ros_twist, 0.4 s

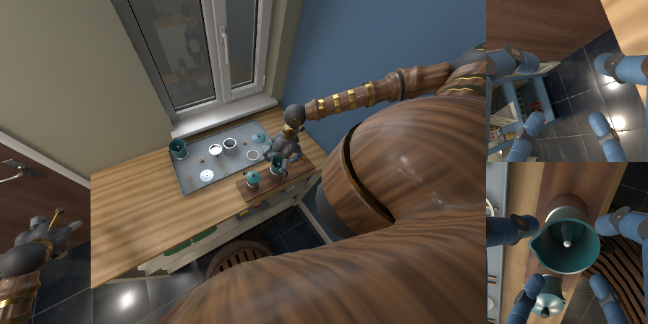R 407 -420 180, -1 0 -100, -86 52 0, 91, tips 0 -55 178, 55 0 179, 0 55 178, -55 0 178. L 560 577 155, 59 40 -70, 28 -92 -29, 90, tips 0 55 179, 54 0 179, 0 -55 179, -54 0 179. Base. Head -29 57. Camera 95 -34 858, 48 -26 -83, -48 -88 0

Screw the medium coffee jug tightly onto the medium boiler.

right_twist: {linear: {x: -0.001, y: 0.001, z: -0.059}, angular: {x: 0.02, y: 0.00, z: 0.26}}
right_gripper: {position: 0.091}
right_thumb: {thumb_x: 0.000, thumb_y: 0.000, thumb_z: 0.000}
right_index: {index_x: 0.000, index_y: 0.000, index_z: 0.000}
right_middle: {middle_x: 0.000, middle_y: 0.000, middle_z: 0.000}
right_ring: {ring_x: 0.000, ring_y: 0.000, ring_z: 0.000}
left_twist: {linear: {x: 0.000, y: 0.000, z: 0.000}, angular: {x: 0.00, y: 0.00, z: 0.00}}
left_gripper: {position: 0.090}
left_thumb: {thumb_x: 0.000, thumb_y: 0.000, thumb_z: 0.000}
left_index: {index_x: 0.000, index_y: 0.000, index_z: 0.000}
left_middle: {middle_x: 0.000, middle_y: 0.000, middle_z: 0.000}
left_ring: {ring_x: 0.000, ring_y: 0.000, ring_z: 0.000}
cmd_vel: {linear: {x: 0.000, y: 0.000}, angular: {z: 0.000}}
head: {pan: 0.00, tilt: 0.00}
